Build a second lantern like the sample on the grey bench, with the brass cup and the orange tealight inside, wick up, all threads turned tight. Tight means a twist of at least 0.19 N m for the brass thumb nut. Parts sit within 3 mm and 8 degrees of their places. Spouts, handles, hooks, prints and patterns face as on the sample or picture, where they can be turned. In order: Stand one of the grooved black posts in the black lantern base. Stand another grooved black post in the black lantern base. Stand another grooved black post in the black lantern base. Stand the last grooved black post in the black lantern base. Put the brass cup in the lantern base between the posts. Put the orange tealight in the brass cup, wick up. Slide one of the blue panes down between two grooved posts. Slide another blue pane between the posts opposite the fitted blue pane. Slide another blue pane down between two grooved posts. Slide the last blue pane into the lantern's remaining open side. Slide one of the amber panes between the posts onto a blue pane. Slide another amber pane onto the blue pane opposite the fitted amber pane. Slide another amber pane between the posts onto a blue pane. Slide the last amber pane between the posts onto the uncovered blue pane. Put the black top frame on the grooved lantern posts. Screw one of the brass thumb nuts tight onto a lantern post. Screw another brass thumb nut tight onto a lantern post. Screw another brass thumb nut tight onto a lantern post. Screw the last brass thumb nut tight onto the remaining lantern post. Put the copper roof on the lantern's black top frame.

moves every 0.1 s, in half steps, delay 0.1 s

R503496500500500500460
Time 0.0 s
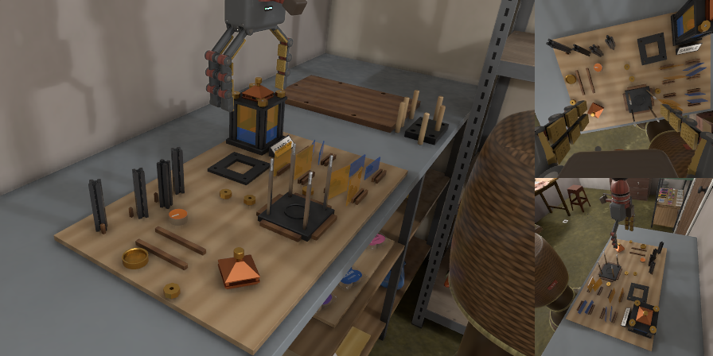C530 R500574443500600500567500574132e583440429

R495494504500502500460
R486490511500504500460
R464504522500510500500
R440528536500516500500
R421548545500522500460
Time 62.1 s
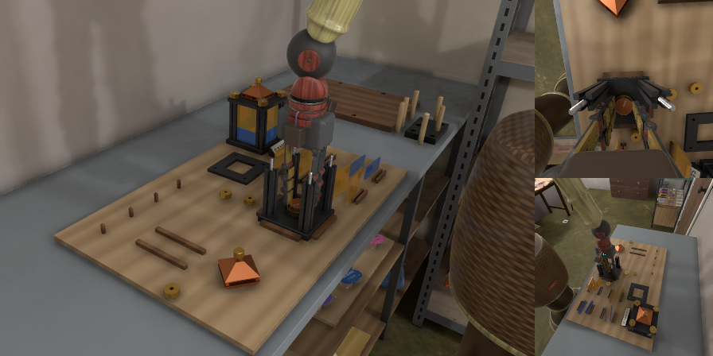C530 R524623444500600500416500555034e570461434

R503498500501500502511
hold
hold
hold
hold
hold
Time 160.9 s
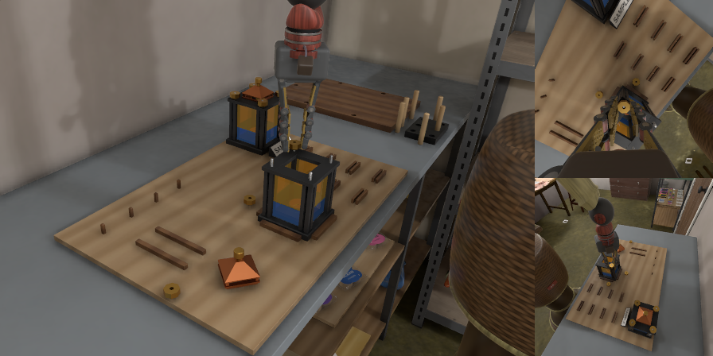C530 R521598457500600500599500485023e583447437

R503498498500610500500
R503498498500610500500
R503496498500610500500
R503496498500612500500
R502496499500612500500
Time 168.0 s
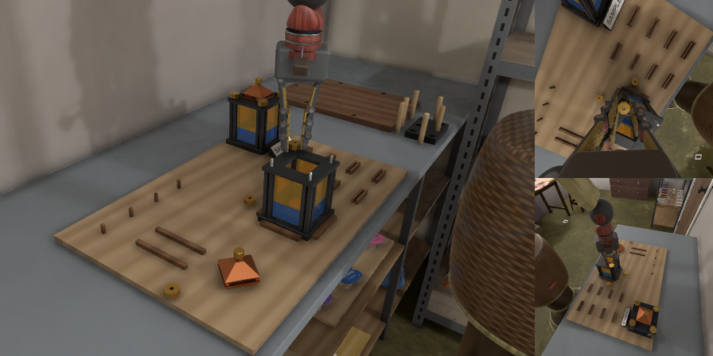C530 R521599458500600501597500476022e583447437

R503496498498612501500
R503496498500612500500
R503496498500610500500
R502496499500610500500
R502496499500604500510
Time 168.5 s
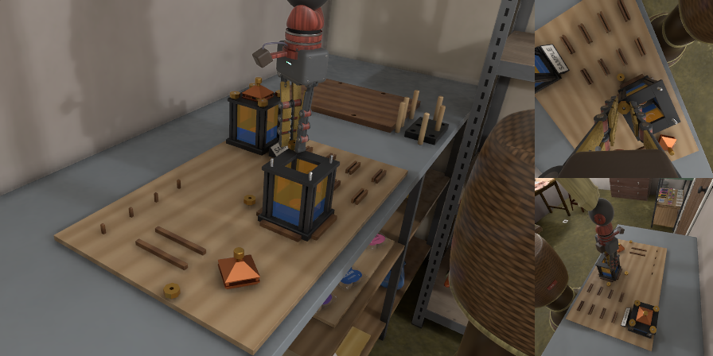C530 R521599458501600500535500406022e583447437

R502496499500570500500
R502496499501532502500
R502496499501510502500
hold
hold
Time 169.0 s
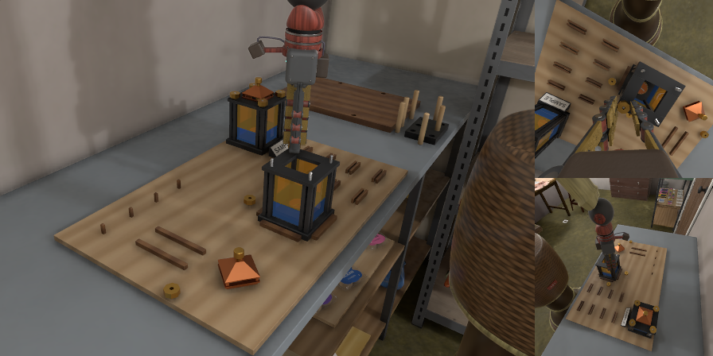C530 R521599457500600501492501400032e583447437

hold
hold
hold
R503496500498456501500
R503496500500412500500
R503496500500392500500
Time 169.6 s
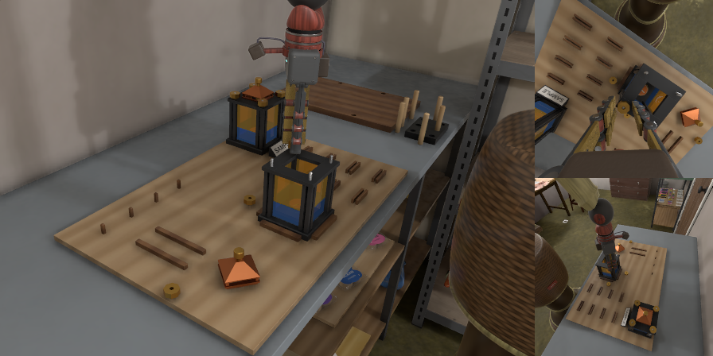C530 R521599457500600500521500402033e583447437

R502496499500390500500
R503496500500390500500
R503496500500390500500
R504496499500390500500
R504498499500390500500
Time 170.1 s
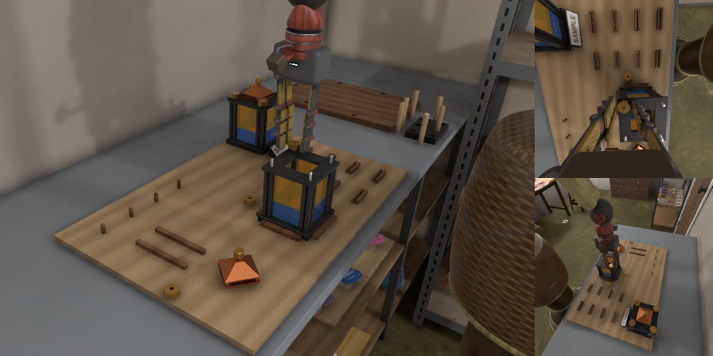C530 R521598457500600501593500462033e583447437

R503498500500390500500
R503496500499390498500
R503496500500390500500
R503496500500390500500
R503496500500390500500
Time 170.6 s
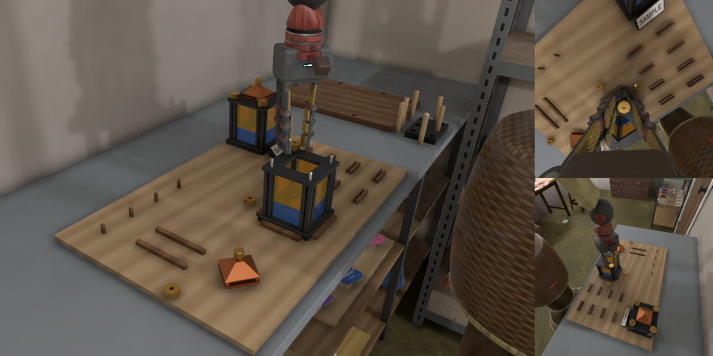C530 R521599457500600500583500555033e583447437

R503496500500390500500
R503498500500390500500
R503498500500390500500
R503496500500390500500
R503496500500390500500
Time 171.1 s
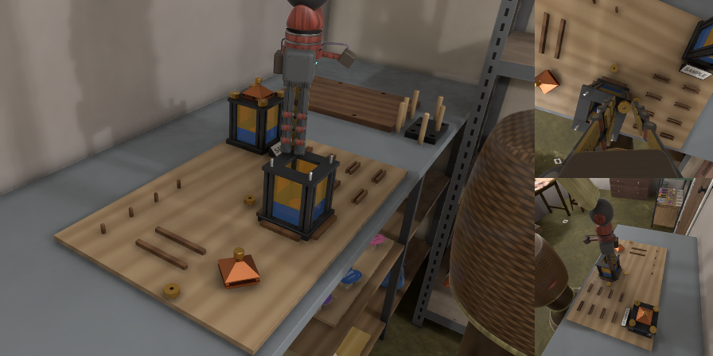C530 R521599457500600500501500600033e583447437

R503496500500390500500
R503496500500390500500
R503496500500390500500
R504496499500390500500
R504498499500390500500
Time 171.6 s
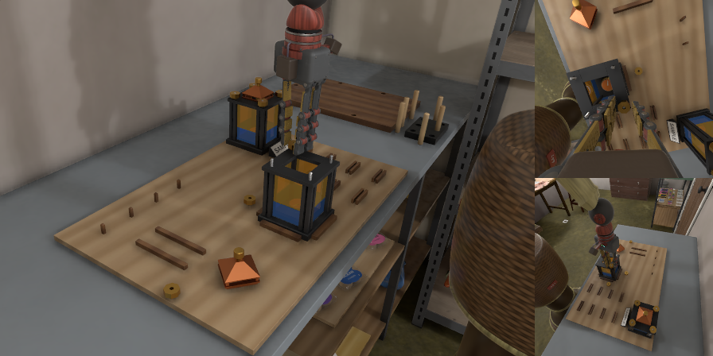C530 R521598457500600500418500557033e583447437

R503498500500390500500
R503496500500390500500
R503496500500390500500
R503496500500390500500
R502498499500396500483
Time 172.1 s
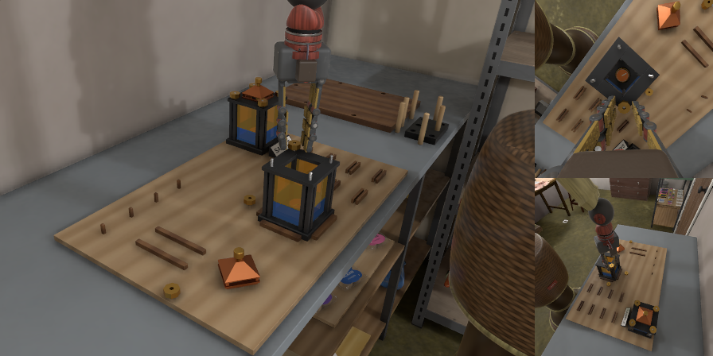C530 R521599457500600501407501464033e583447437

R502496499498424501500
R504496499498456501500
R504496502500482500500
hold
hold
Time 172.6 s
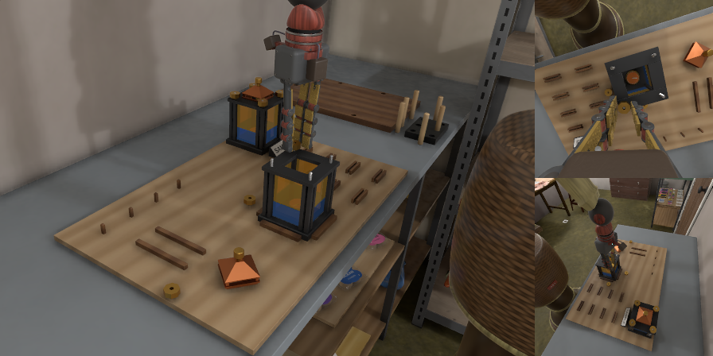C530 R521599457500600500427501432023e583447437

R503496500500508500500
R503496500500544500500
R503496500500584500500
R503496500500606500500
R503496500500610500500
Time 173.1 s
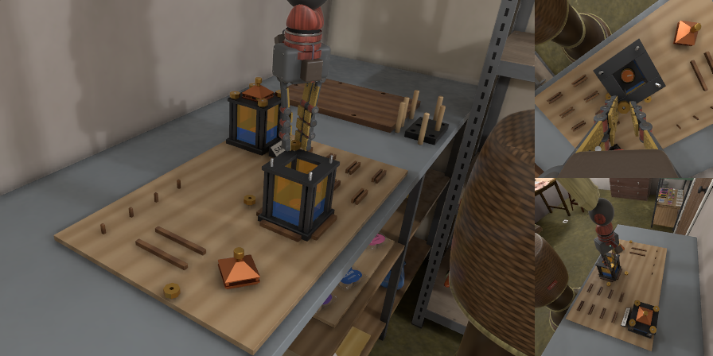C530 R521599457500600500403501474023e583447437

R504496499501612502500
R504496499501612502500
R504496499500612500500
R504496499500612500500
R504496499500612500500
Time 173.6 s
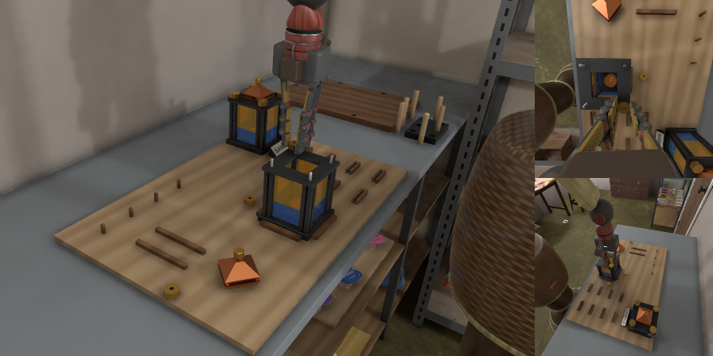C530 R521599457500600501425500566023e583447437

R504496499500610500500
R504496499500610500500
R504496499500612500500
R504496499500612500500
R504496499500612500500
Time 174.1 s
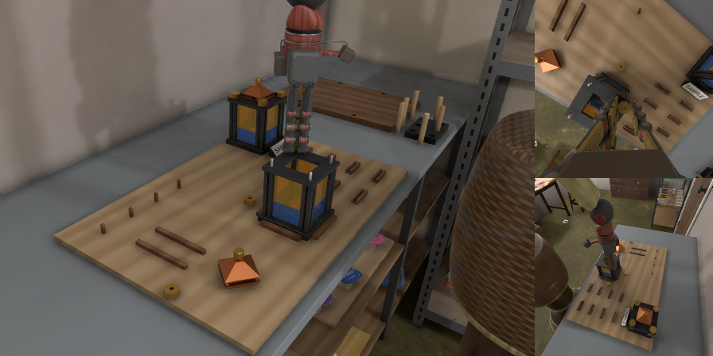C530 R521599457500600500513500599023e583447437

R504496499500612500500
R504496499500612500500
R504496499500610500500
R504496499500610500500
R504496499500612500500
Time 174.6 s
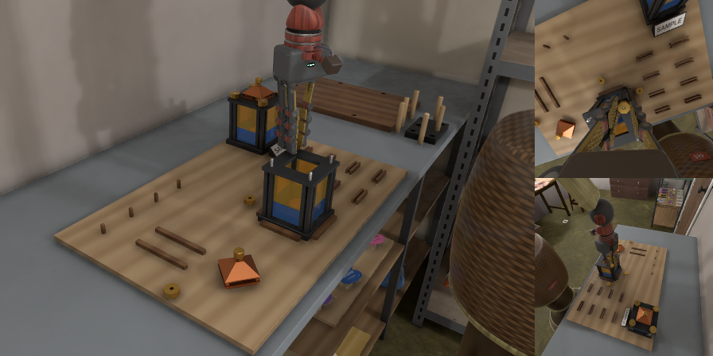C530 R521599458500600500590500544023e583447437

R503496498500612500500
R503496498500612500500
R503496498500612500500
R503496498500612500500
R503496498500612500500
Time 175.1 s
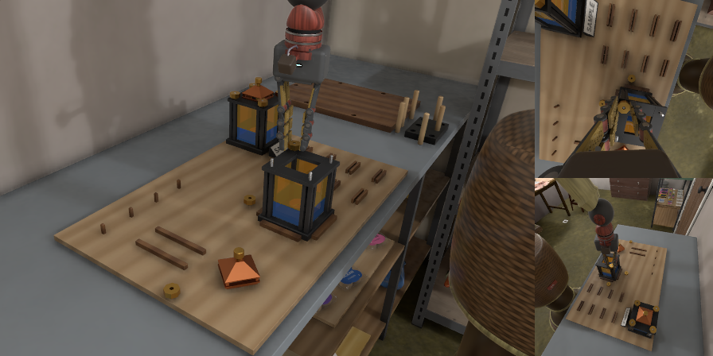C530 R521599458500600500586500449023e583447437

R503496498500610500500
R503496498500610500500
R503496498500612500500
R503496498500606500510
R503496498500570500500
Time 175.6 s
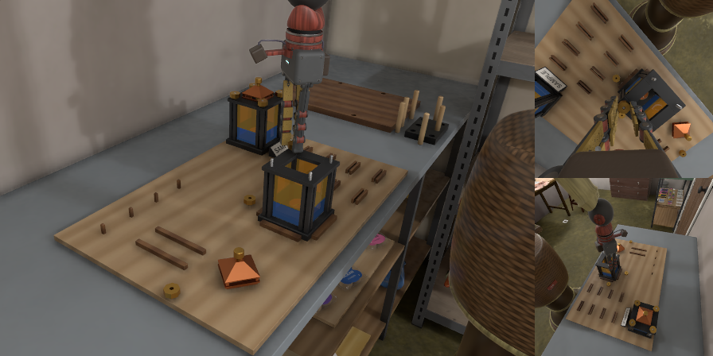C530 R521599457500600500507500400023e583447437

R502496499500532500500
hold
R503498500500502500500
hold
hold
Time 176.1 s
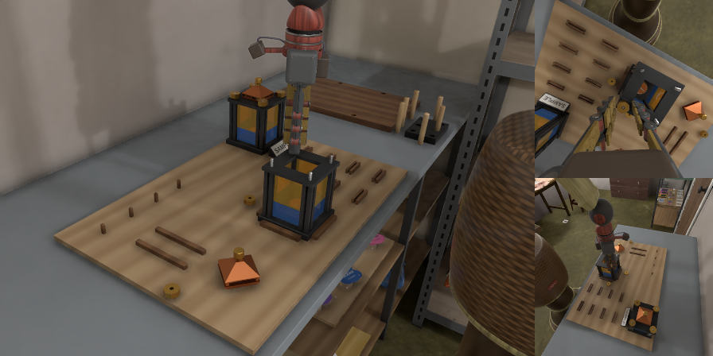C530 R521599457500600500493500400033e583447437

R503496500
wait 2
R503496500500456500500
R503496500500414500500
R503496500500392500500
R503496500500390500500
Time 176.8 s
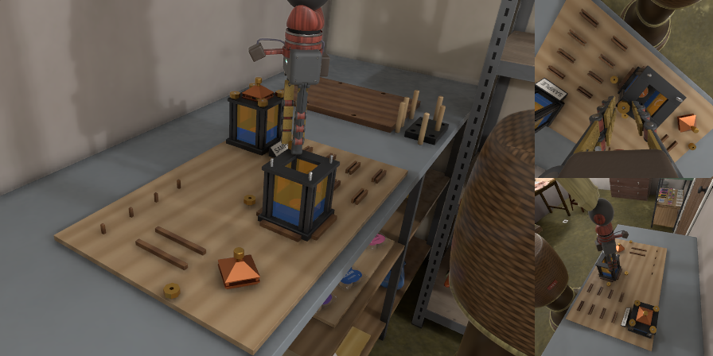C530 R521599457500600500530500405033e583447437

R503496500500390500500
R503496500500390500500
R503498500500390500500
R503498500500390500500
R504498499500390500500
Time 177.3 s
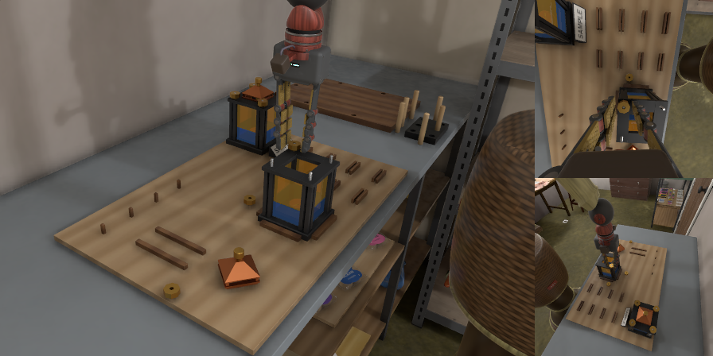C530 R521599457500600501596500471033e583447437

R503496500500390500500
R503496500500390500500
R503496500500390500500
R503496500499390498500
R503496500500390500500
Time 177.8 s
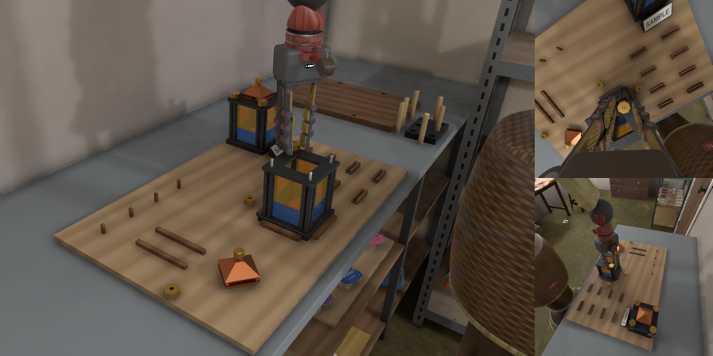C530 R521599457500600501578500563033e583447437

R503496500500390500500
R504498499500390500500
R503496500500390500500
R503496500500390500500
R503496500500390500500
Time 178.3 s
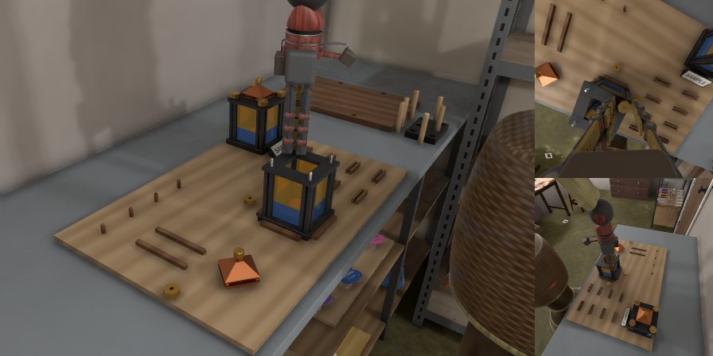C530 R521599457500600501492499600033e583447437

R503498500500390500500
R502498499500390500500
R502496499500392500500
R503496500500392500500
R503496500500390500500
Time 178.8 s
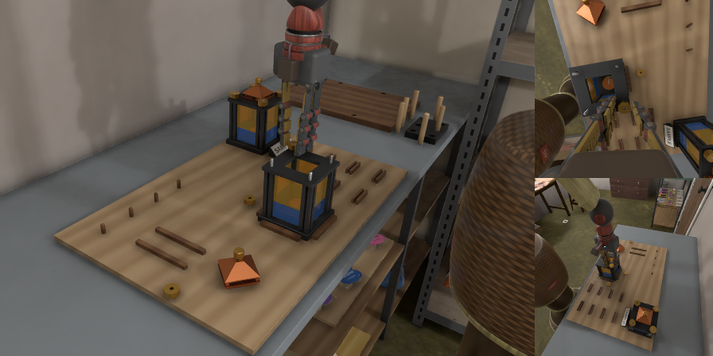C530 R521599457500600501413500550033e582447437

R504496499500390500500
R503496500500390500500
R503496500500390500500
R503498500500396500500
R503498500500424500500
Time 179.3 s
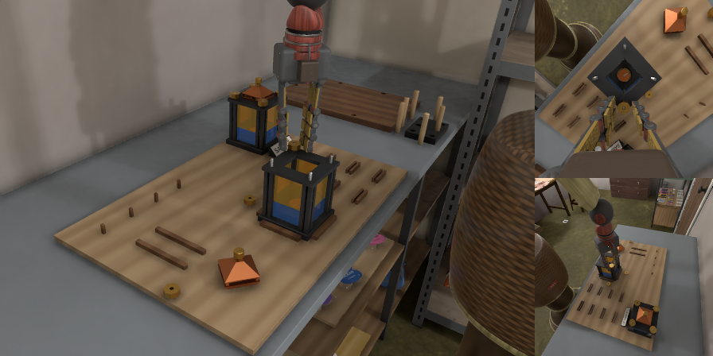C530 R521599457500600501410501457033e582447437

R504496499500456500500
R503496500498480501500
hold
R503496500500500500500
R503496500500502500483
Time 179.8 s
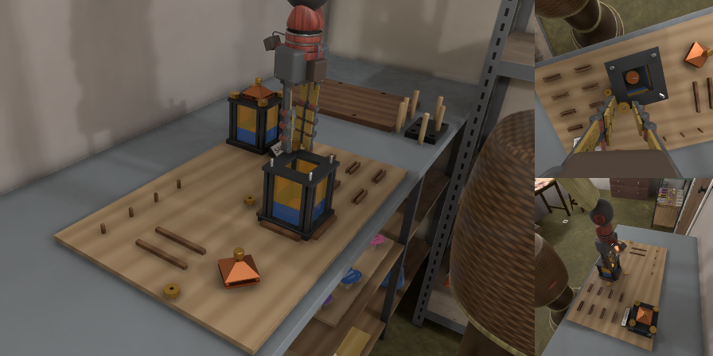C530 R521599457500600500427500432033e582447437

hold
hold
hold
hold
hold
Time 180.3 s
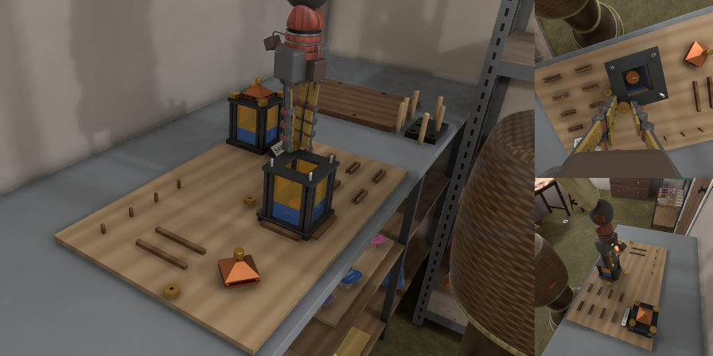C530 R521599457500600500426500433023e583447437

hold
hold
R503496500500506500490
R503496500500544500500
R503496500500584500500
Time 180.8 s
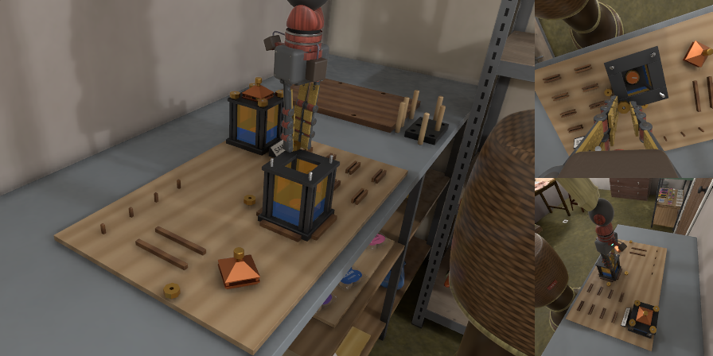C530 R521599457500600500423500436023e583447438

R503496500500606500500
R503496500500610500500
R503496500500612500500
R504496499500612500500
R504496499500610500500
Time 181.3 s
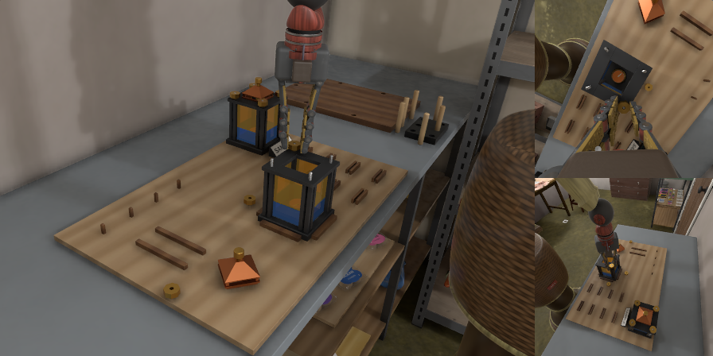C530 R521599457500600500403500523023e583447437

R504496499500610500500
R504496499500612500500
R504496499500612500500
R504496499500612500500
R504496499500610500500
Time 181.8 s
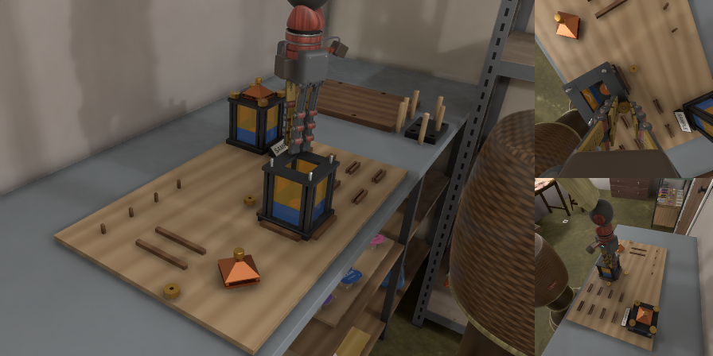C530 R521599457500600500465500594023e583447437

R504496499500610500500
R504496499500612500500
R504496499500612500500
R504496499500612500500
R504496499500612500500
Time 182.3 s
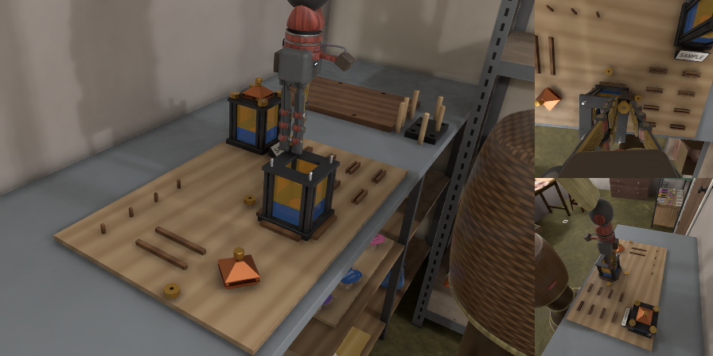C530 R521599458500600500559500581023e583447437

R504496499500612500500
R504496499500610500500
R503496498500610500500
R503496498500612500500
R503496498500612500500
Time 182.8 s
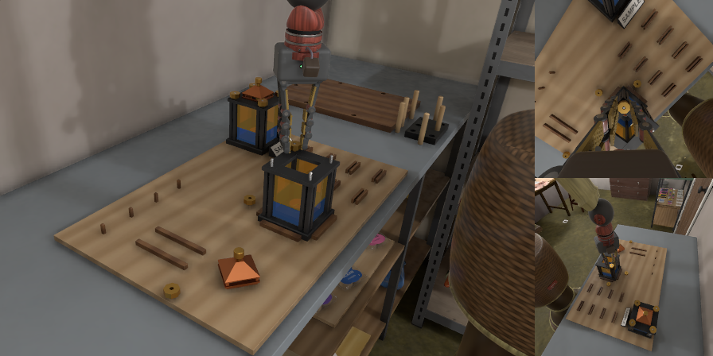C530 R521599458500600501600500496023e583447437

R503496498500612500500
R503496498500610500500
R503496498500610500500
R503496498500612500500
R503496498500612500500
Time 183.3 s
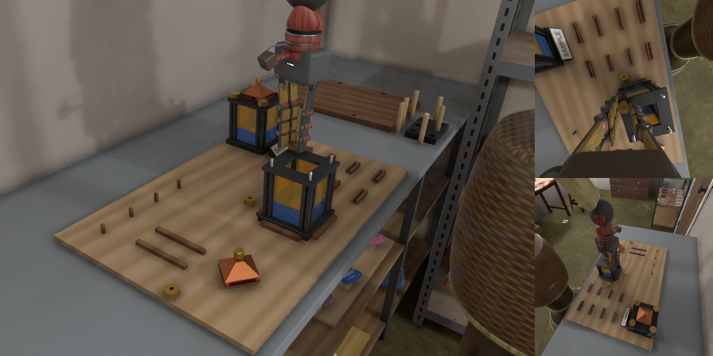C530 R521599458500600500553500415023e582447437

R503496498500604500510
R503496498500570500500
R503496498500534500500
hold
hold
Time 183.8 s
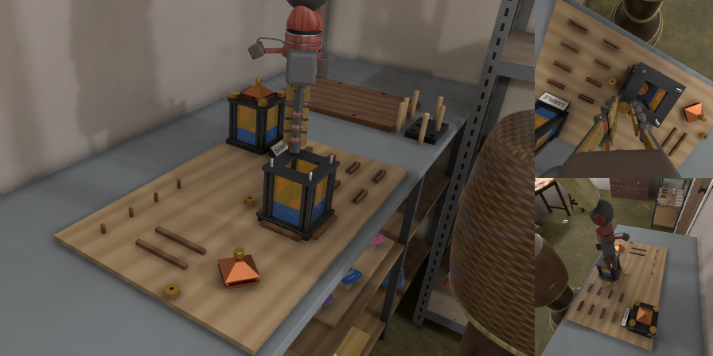C530 R521599457500600500492500400026e582447437

hold
R502498503
Re489498506
hold
hold
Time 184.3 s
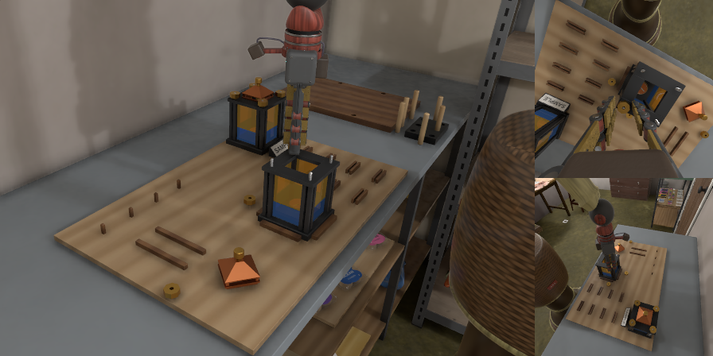C530 R521599457501600500493500400033e582447438

hold
R504496499500456500500
R503496500500414500500
R503496500500392500500
R503498500498390501500
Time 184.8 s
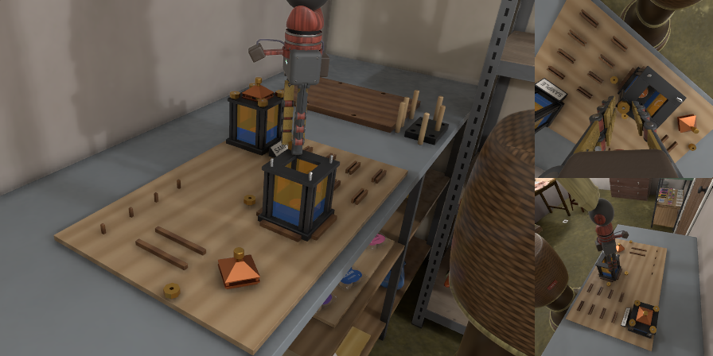C530 R521599457501600500530500405033e582447437

R503498500498390501500
R503496500500390500500
R503496500500390500500
R502496499500390500500
R503496500500390500500
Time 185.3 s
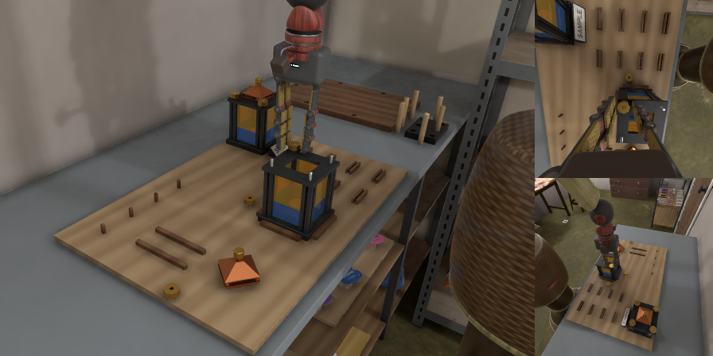C530 R521599457500600500596500471033e582447438

R503496500500390500500
R504496499500390500500
R503498500498390501500
R503498500500390500500
R503496500500390500500
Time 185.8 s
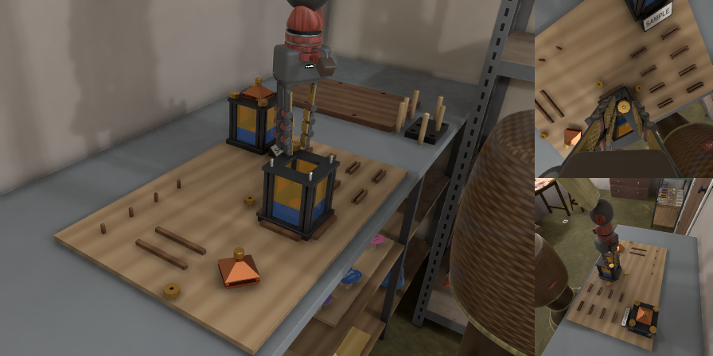C530 R521599457500600500578500563033e582447438

R503496500500390500500
R503496500500392500500
R503498500500392500500
R503496500500390500500
R503496500500390500500
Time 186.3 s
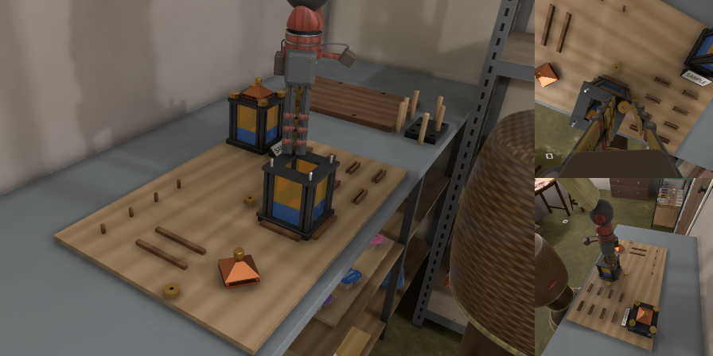C530 R521599457500600500492500600033e582447437

R503496500500390500500
R503498500500390500500
R503496500500390500500
R503496500500390500500
R503496498500390500500
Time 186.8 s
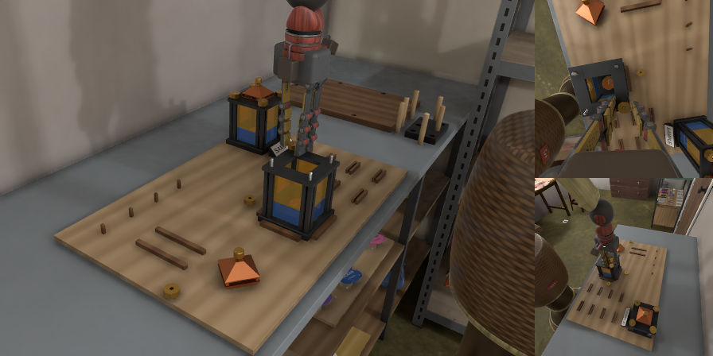C530 R521599457500600500413500550033e582447437

R504498499500390500500
R503496500500390500500
R503496500500390500500
R503496500498396501500
R503498500498424501500
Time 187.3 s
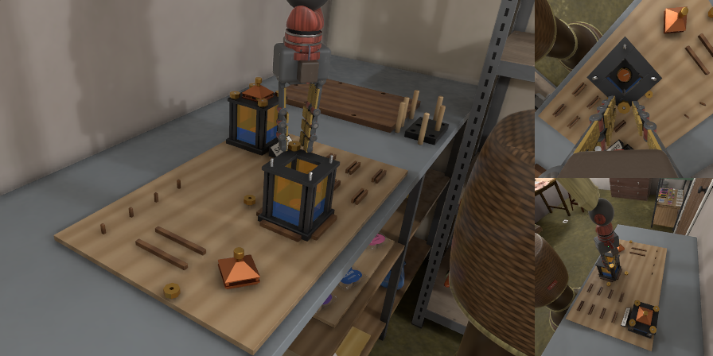C530 R521599457500600501410501456033e582447437

R503496500500456500500
R503496500500482500500
R502496499500494500500
hold
R503498500500500500483
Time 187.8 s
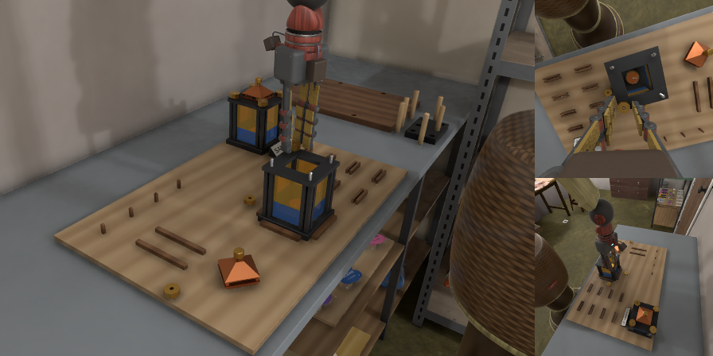C530 R521599457500600500426500432033e582447437

hold
hold
R504496499
hold
hold
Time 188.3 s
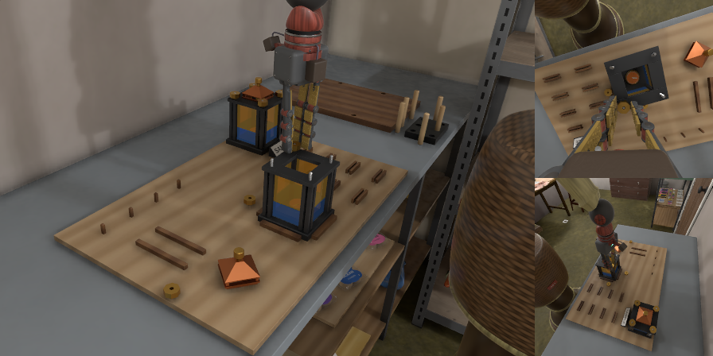C530 R521599457500600500426500432023e582447438

hold
hold
R503496500500508500490
R503496500500544500500
R503496500500586500500
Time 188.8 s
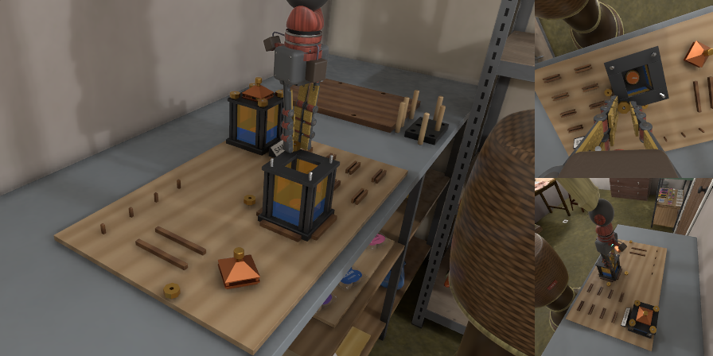C530 R521599457500600500423500436023e582447438

R503496500500608500500
R503496500500612500500
R503496500500614500500
R503496500500614500500
R504496499500614500500
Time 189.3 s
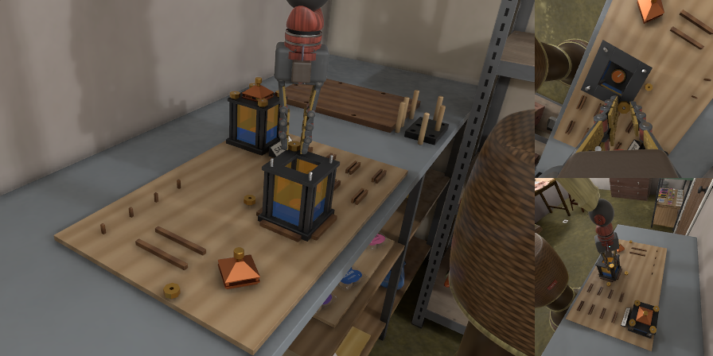C530 R521599457500600500403500525023e582447438

R504496499500612500500
R504496499500612500500
R504496499500606500500
R504496499500570500500
hold
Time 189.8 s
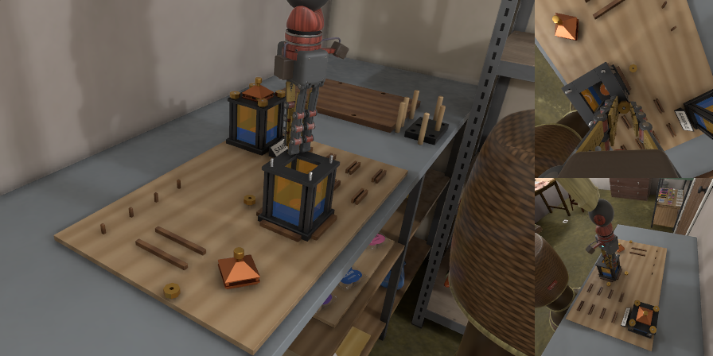C530 R521599457500600500464500593023e582447438

hold
R504496499500500500500
hold
hold
R504496499500542500500
R504496499500586500500
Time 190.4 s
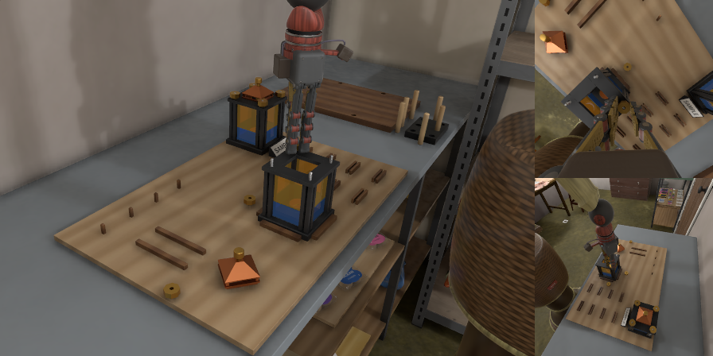C530 R521599457500600500479500598023e582447438

R504496499500608500500
R504496499500610500500
R504496499500610500500
R504496499500610500500
R504496499500610500500
